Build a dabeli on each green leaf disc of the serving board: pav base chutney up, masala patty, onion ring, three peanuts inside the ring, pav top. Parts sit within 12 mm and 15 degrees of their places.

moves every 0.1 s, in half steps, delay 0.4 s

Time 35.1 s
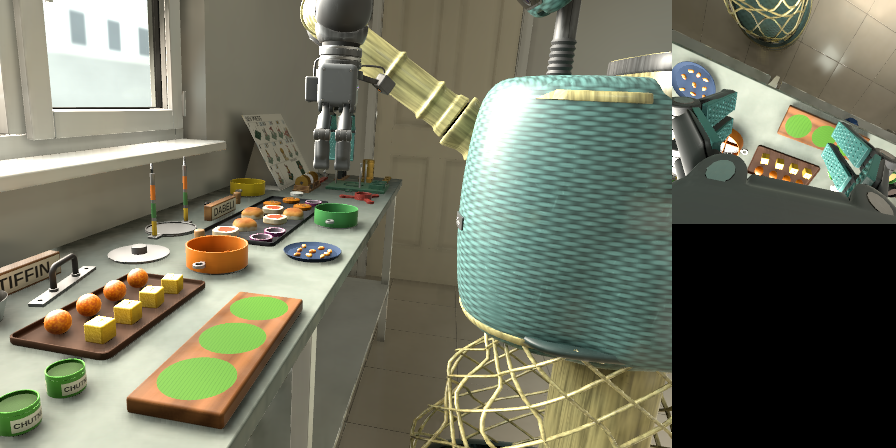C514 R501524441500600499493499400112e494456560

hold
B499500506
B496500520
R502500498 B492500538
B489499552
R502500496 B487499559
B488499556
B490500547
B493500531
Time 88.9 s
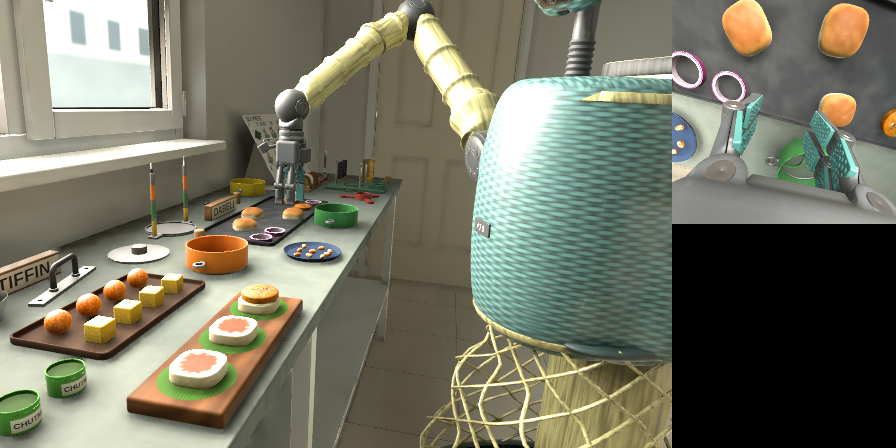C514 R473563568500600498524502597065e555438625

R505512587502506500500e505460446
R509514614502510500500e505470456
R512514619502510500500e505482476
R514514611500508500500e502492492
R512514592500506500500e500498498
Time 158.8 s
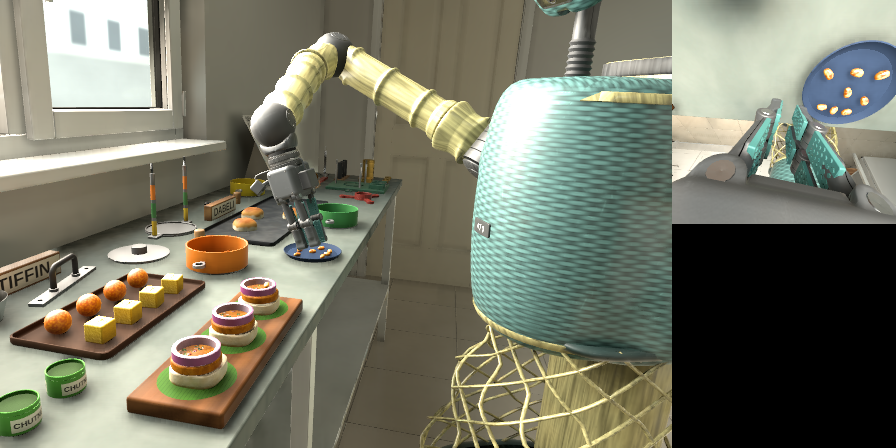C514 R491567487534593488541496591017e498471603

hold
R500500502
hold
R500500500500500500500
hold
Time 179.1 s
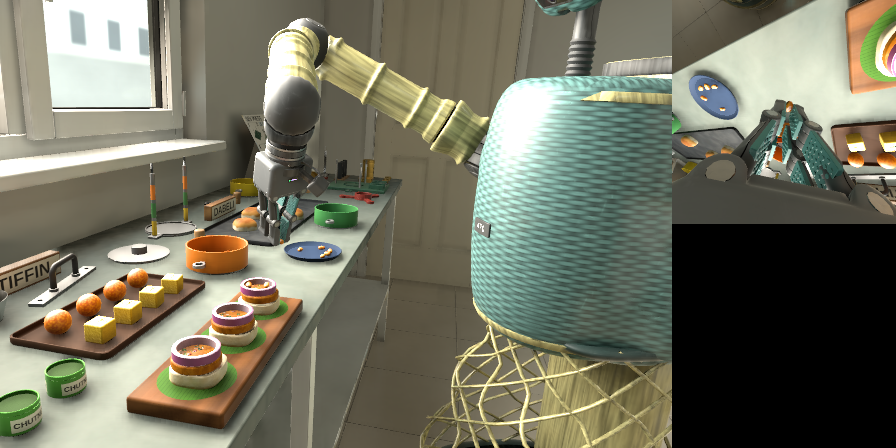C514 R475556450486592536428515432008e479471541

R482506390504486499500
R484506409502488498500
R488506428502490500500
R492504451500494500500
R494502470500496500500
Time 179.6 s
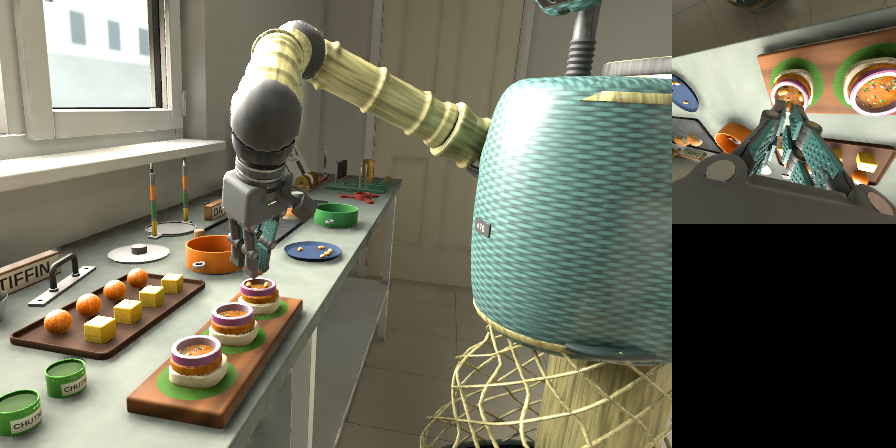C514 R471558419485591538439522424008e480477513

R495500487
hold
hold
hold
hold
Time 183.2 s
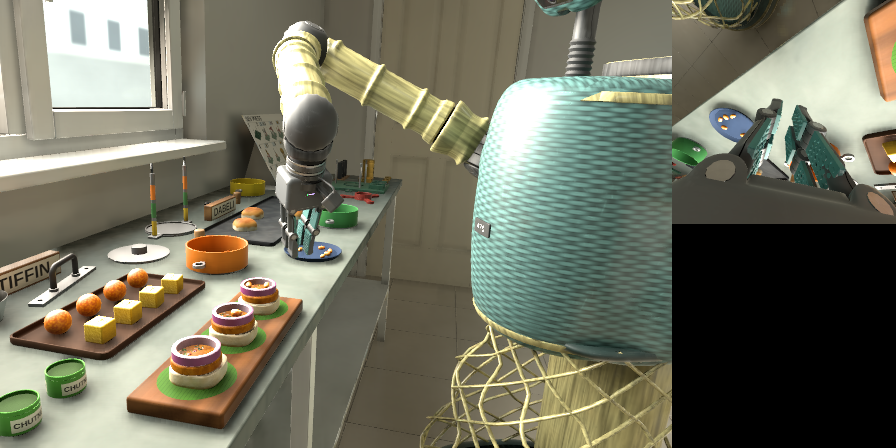C514 R487562465492593536411509455016e481470557

R527514597501520506500
R522512580501516504500
R518510563500512502500
R513508544500510500500
R508504528502506500500
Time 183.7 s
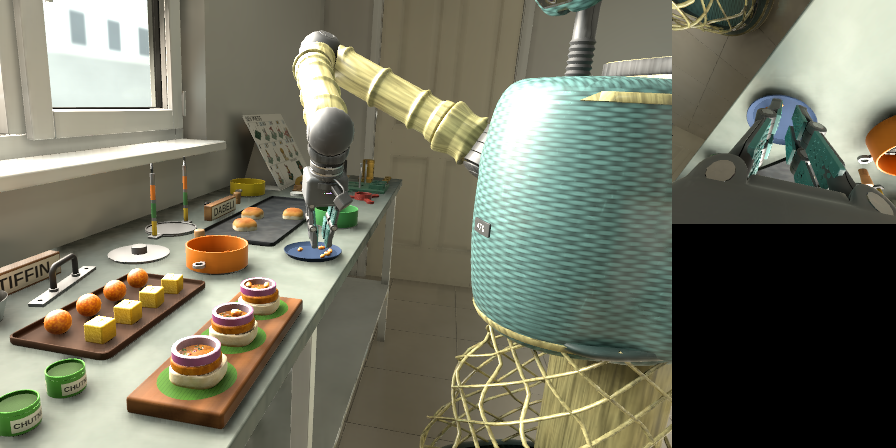C514 R497568499495593535402502480016e491472593

hold
R502500502
R500500500
hold
hold
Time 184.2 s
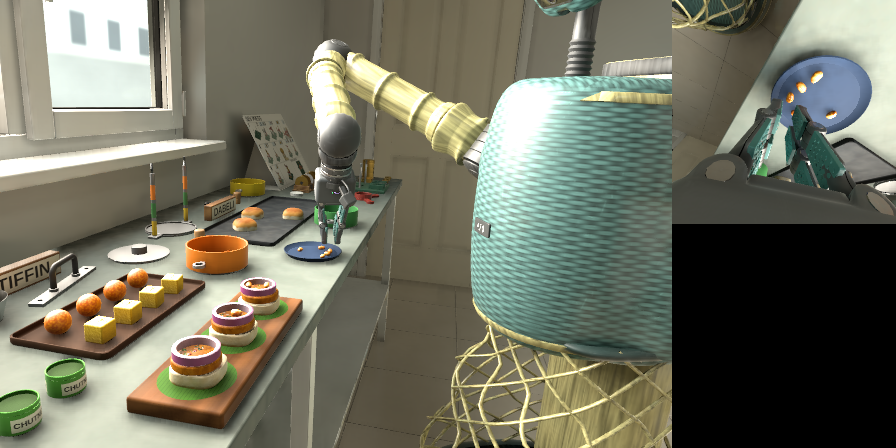C514 R501570512496594535401500488016e497474604

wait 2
R498512498
R499522496
R499526496
R500522498e489518496
R502514500
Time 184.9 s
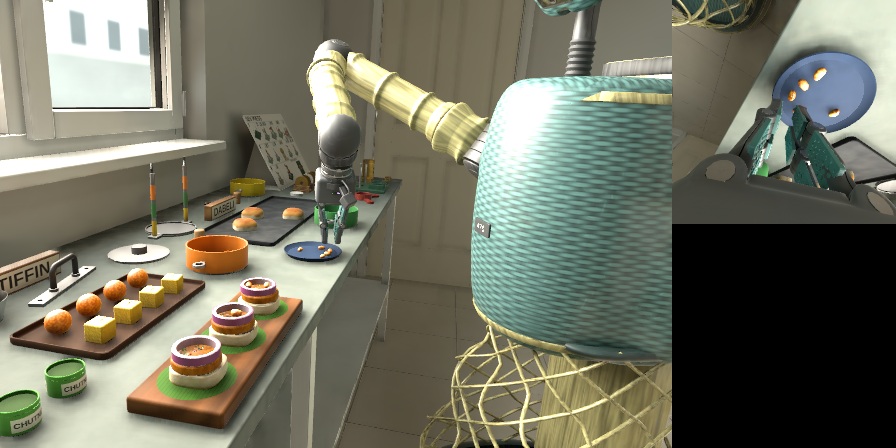C514 R501570513496593536401500488016e497474604

R502508500
R502506500500500500491
hold
R500506500500500500500
hold
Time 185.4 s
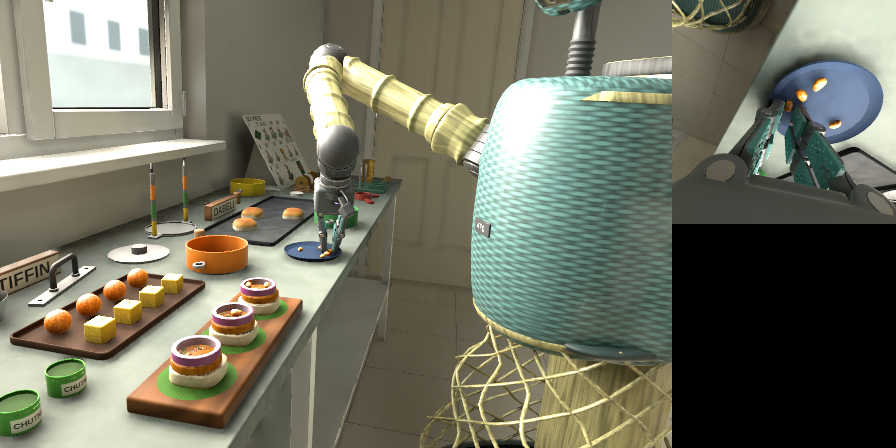C514 R500575512496593536401500488016e494477602

hold
R500504500500500500497
hold
hold
R500486498
R499466494
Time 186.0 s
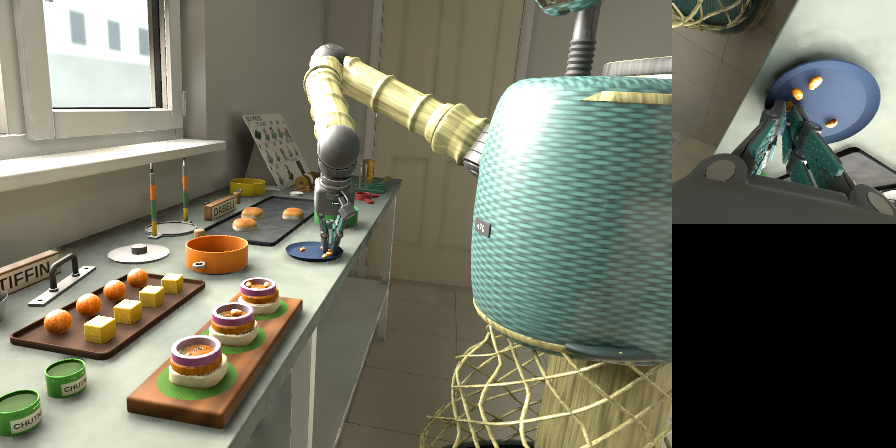C514 R500576512496593535401500488008e494477602

R496446481502502500500
R493436466
R484440448500504502500
R481452435499506504500e485470442
R478470420501508504500e473476421
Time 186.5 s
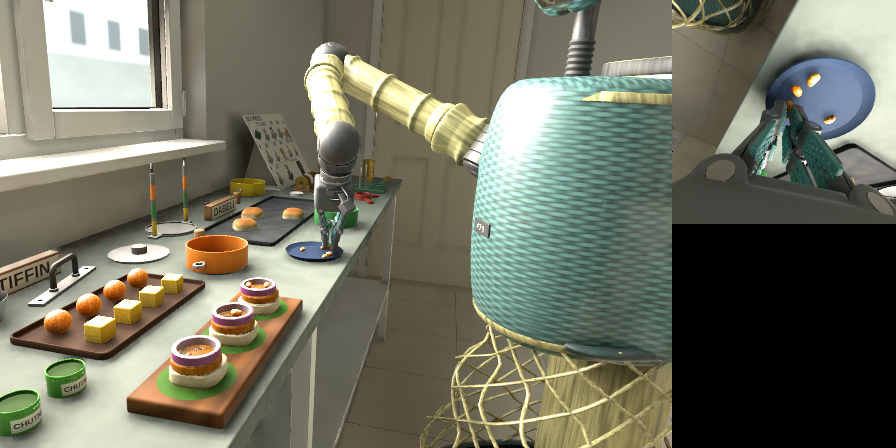C514 R500572511496594535401500488008e495475603

R475488405501510504500e466478405
R470498390499512506500e464484388
R467500381498514508500e466490379
R466502377498514508500e471494374
R465502374500514508500e477496373
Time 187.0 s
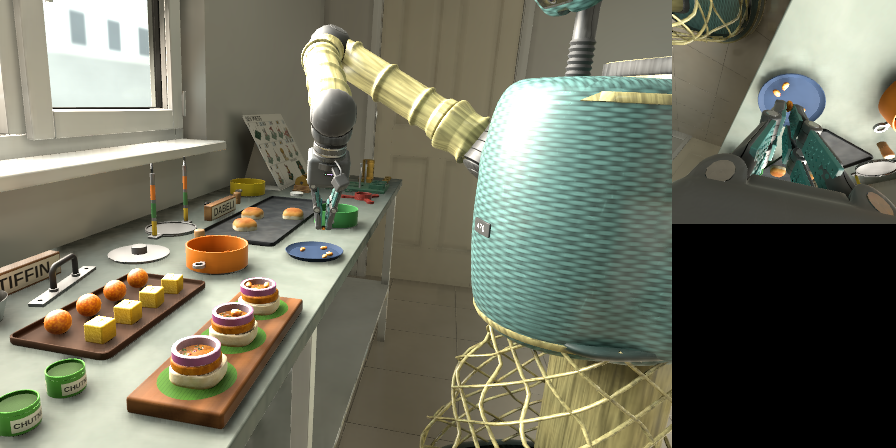C514 R496559497495593536400497493008e493466589

R465500374500514508500e481500374
R467502375498516508500e487506377
R465502374498516510500e494508378
R465502374500514510500e501512378
R465502374500514508500e505516378
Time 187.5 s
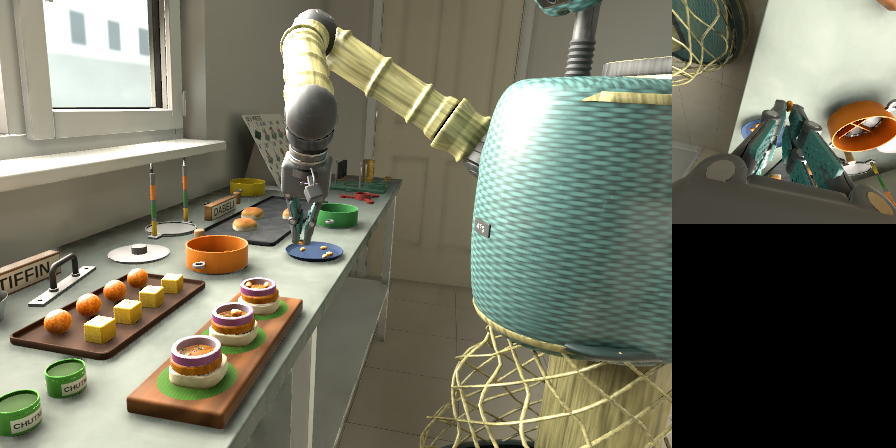C514 R486558462494593537401491507008e484463548

R464502378500514508500e508520381
R466500387500512508500e512522390
R470502396498510508500
R477502414499508506500
R479500432499506504500
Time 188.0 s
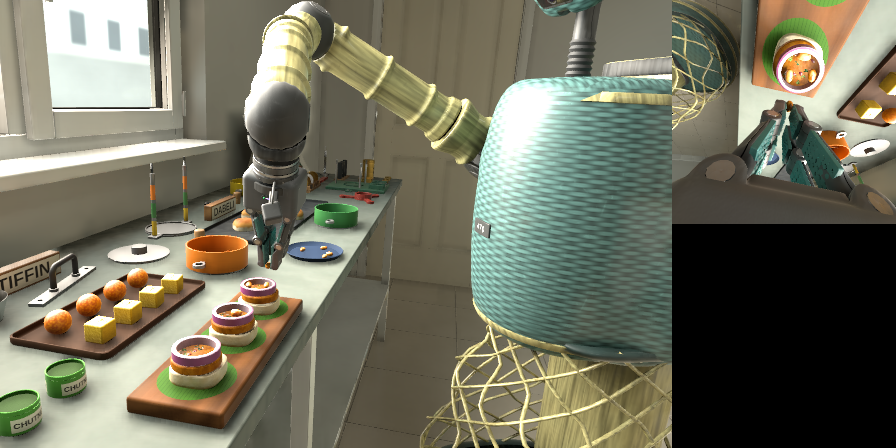C514 R478558431494592539403485520008e483466521

R485500454499502504500
R490500471499502504500
R494500489
hold
hold
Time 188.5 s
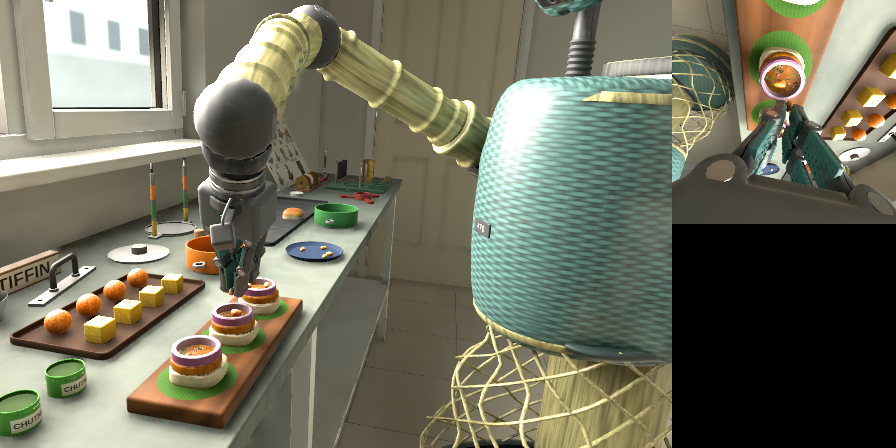C514 R470558405494591540406481529008e487472496

R500500500
hold
hold
hold
R500506500
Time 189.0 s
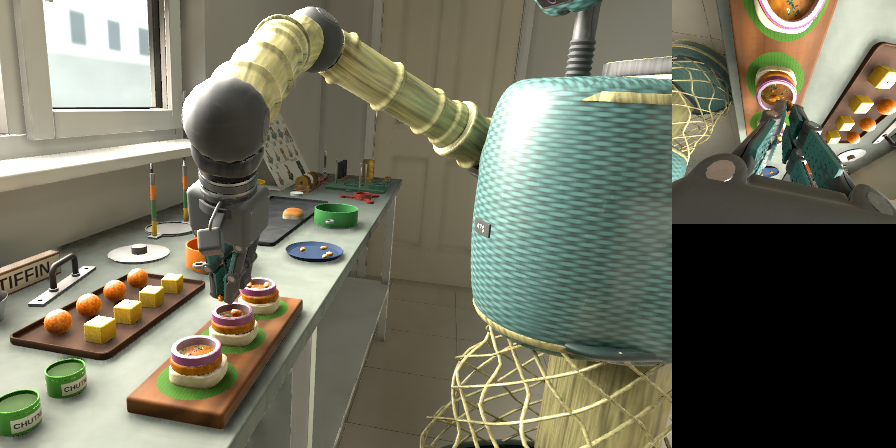C514 R469558401492591540407479530008e488473492

R502512500
R502514500
R500512500
hold
R500502500500500500505
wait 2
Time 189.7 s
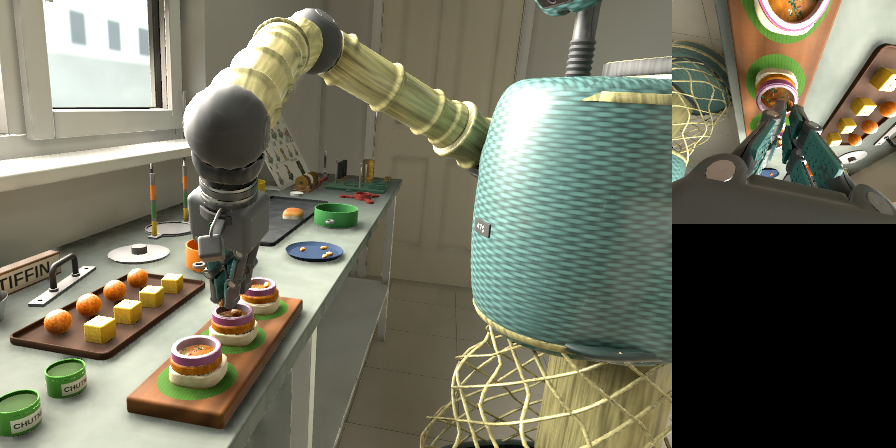C514 R469560401492591540407479530008e488474492

hold
hold
hold
hold
hold
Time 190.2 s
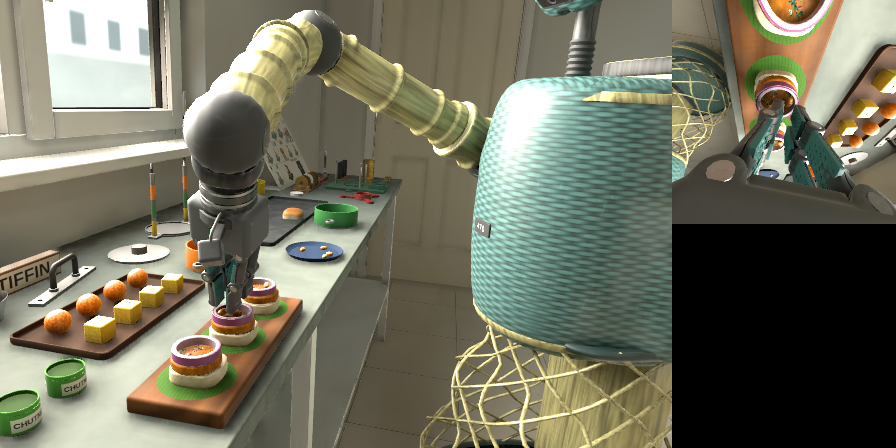C514 R469561401492591540407479530013e488475492

R501486506
R503474515
R505476534500500498500
R508488553500500498503
R511498576499500496500
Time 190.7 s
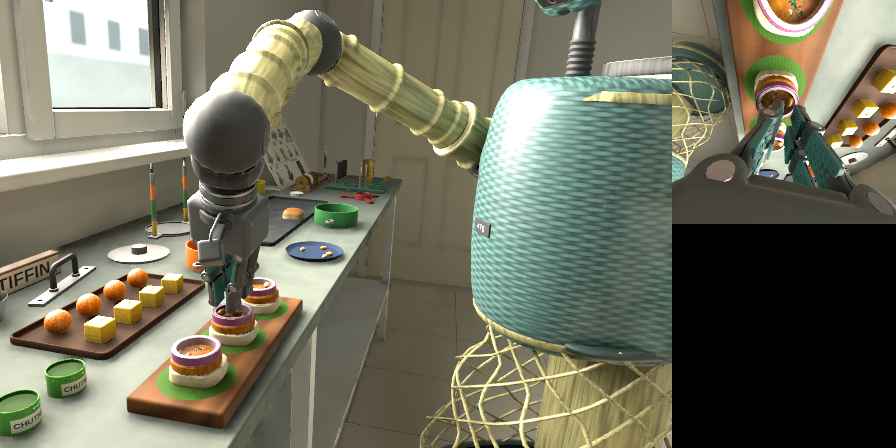C514 R469561401492591540407479530013e488474492

R513502595499500494500
R515502605499500494500
R515502607499500494500
R516502610499502494500
R516504610499502494500
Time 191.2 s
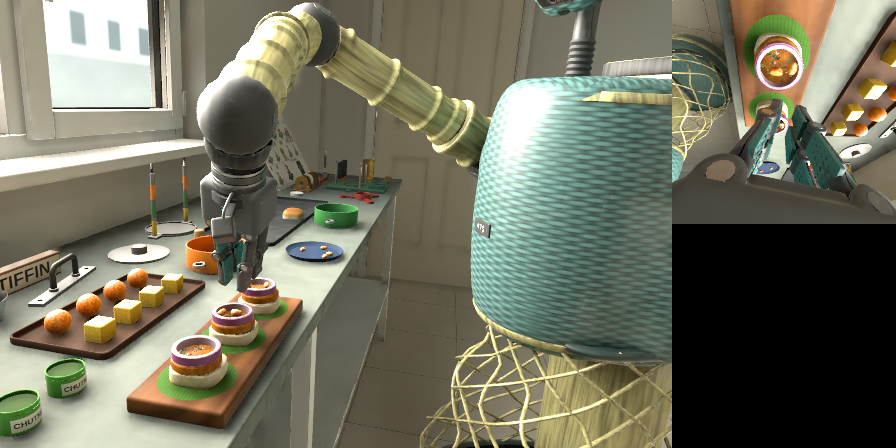C514 R471557412493592540406481530016e486469503

R516510610498500491500
R516516610498500491500
R514518609500502492500e498510608
R514516609499502494500e503514607
R515518607499500494500
